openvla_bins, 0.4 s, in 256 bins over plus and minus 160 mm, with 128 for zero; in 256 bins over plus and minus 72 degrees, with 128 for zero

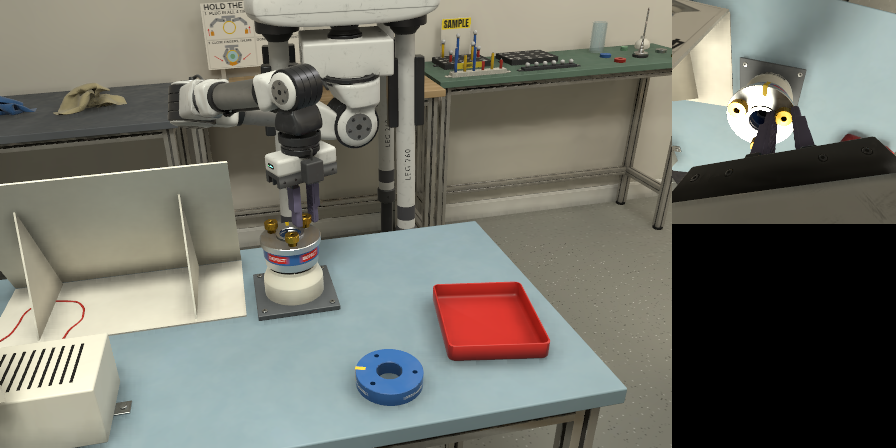R -53 -13 1029, 4 89 45, 83 -28 48, 21. Base. Camera 588, -4 -89 -45

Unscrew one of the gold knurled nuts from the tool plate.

128 128 128 129 146 137 84 128 128 128
